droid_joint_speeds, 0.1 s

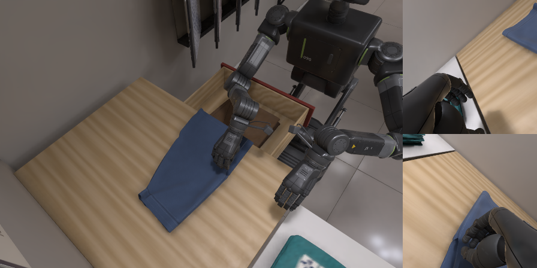R joints 66 4 -37 80 12 -84 33, 674 -34 218, 15 2 -99, 99 6 15, 3, tips 15 38 124, 21 57 125, 3 56 125, -12 58 122, -28 59 109. L joints 84 36 -57 87 47 -74 36, 676 194 282, 16 -2 -99, -98 10 -16, 55, tips 15 -12 124, 21 -81 126, 4 -82 126, -13 -83 122, -28 -85 110. Torso joints 181. Base. Camera 1080 252 1110, -41 -41 -81, -64 77 -6

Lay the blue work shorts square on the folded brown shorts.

[0.06, 0.23, 0.16, 0.03, 0.25, -0.10, -0.16, 0.87, -0.001, -0.014, -0.001, -0.003, 0.014, 0.000, 0.004, 0.024, 0.000, 0.000, 0.016, 0.000, 0.005, 0.015, 0.000, 0.03, -0.28, -0.06, -0.20, -0.06, -0.03, 0.04, 0.42, 0.000, 0.000, 0.000, 0.000, 0.000, 0.000, 0.000, 0.000, 0.000, 0.000, 0.000, 0.000, 0.000, 0.000, 0.000, -0.001, 0.000, 0.000, 0.00]
